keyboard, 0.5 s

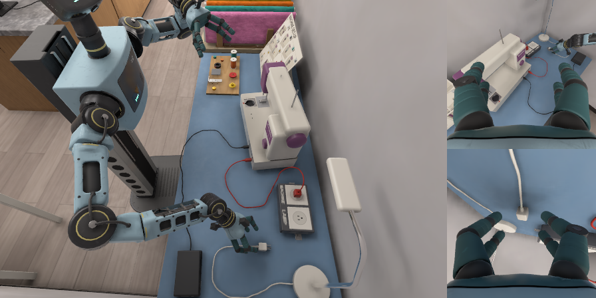R 79 800 134, 56 77 -29, 16 24 96, 60, tips 18 -38 131, 19 38 131, -19 38 131, -19 -38 131. L -34 419 707, 59 50 -63, -74 2 -67, 112, tips 19 66 131, 19 -66 131, -19 -66 131, -19 66 131. Base. Camera 867, -2 84 54, 100 2 0

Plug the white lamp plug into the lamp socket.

R> d26 f15 s14 i12 q2 j19 x18 thumb 0 7 0 index 0 -7 0 middle 0 -7 0 ring 0 7 0
